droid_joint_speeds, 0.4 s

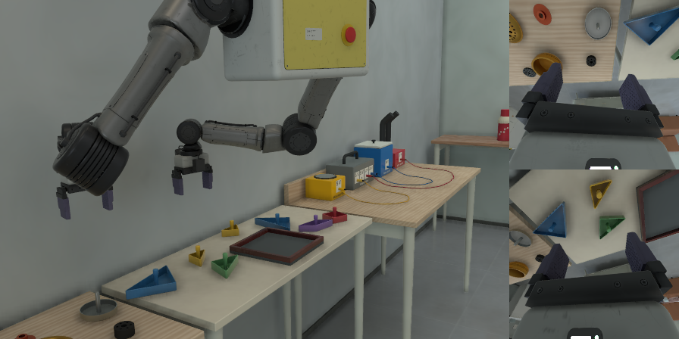R joints 27 3 -50 83 23 -98 50, 449 8 1014, 0 0 -100, 0 -100 0, 94. L joints -7 43 -8 114 41 -95 22, 346 383 1045, 0 0 -100, 0 -100 0, 94. Torso joints 636. Base. Camera -810 829 1357, 75 -64 -19, -65 -76 -4

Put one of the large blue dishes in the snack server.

[0.00, 0.00, 0.00, 0.00, 0.00, 0.00, 0.00, 0.00, 0.00, 0.00, 0.00, 0.00, 0.00, 0.00, 0.00, 0.00, 0.000, 0.002, -0.009, 0.373]
